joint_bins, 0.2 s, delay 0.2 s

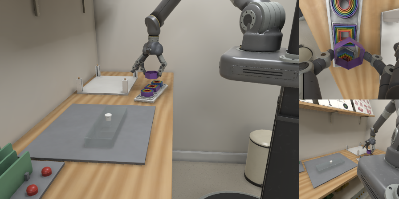R joints 41 49 22 92 -36 48 -28, 619 -249 123, 5 0 -100, 99 11 5, 66, tips 0 -46 176, 30 108 169, 0 43 178, -30 109 169. Torso joints 842. Camera -11 1010 472, 43 -83 -35, -89 -46 -1

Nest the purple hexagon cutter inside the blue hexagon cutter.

131 136 127 120 128 128 120 86 128 128 128 128 128 128 128 128 128 128 128 128 128
